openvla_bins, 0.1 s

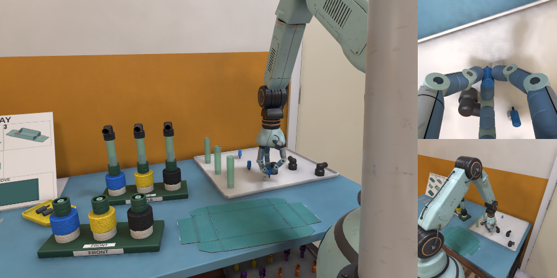R 210 104 892, 3 96 28, -89 -10 45, 11, tips 0 -13 146, 13 7 147, -11 6 147. Base. Camera 406, -3 -96 -28

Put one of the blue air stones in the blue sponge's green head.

126 119 124 128 128 128 0 128 128 128 128 128 128 128 128 128 128 128 128
